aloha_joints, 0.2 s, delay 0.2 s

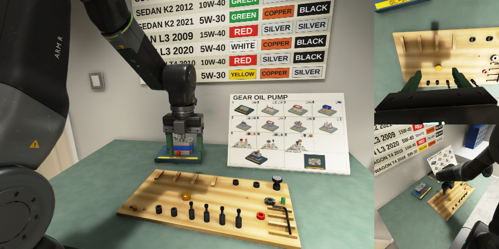R joints 11 33 96 0 50 -9, 484 -145 143, 1 0 -100, -2 -100 0, 78. Torso joints 529. Base. Camera -94 -308 410, 93 25 -28, 24 -97 -5
[0.184, 0.583, 1.680, 0.005, 0.869, -0.165, 0.71, 0.529, 0.000, 0.000, 0.000]

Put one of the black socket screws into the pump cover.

[0.317, 0.520, 1.904, 0.003, 0.716, -0.782, 0.71, 0.529, 0.000, 0.000, 0.000]
